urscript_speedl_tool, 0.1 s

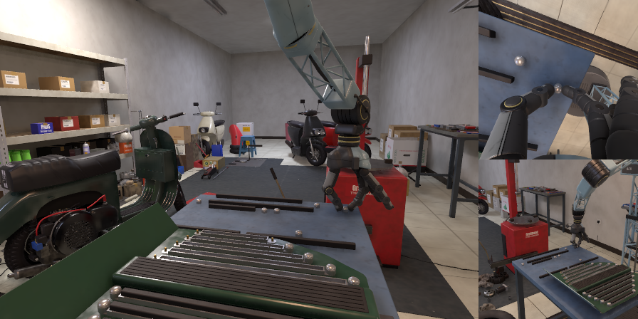R 312 293 816, 0 100 0, 100 0 -1, 13, tips 0 -19 176, 30 116 164, 0 17 178, -30 114 166. Camera 1142, 0 18 98, 100 2 0

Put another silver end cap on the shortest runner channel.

speedl(in_tool([-0.007, -0.015, -0.140, 0.00, 0.00, 0.00]), a=5)
rq_move(255)
set_thumb([0.000, 0.000, 0.000])
set_index([0.000, -0.013, 0.013])
set_middle([0.000, 0.000, 0.000])
set_ring([0.000, -0.024, 0.012])
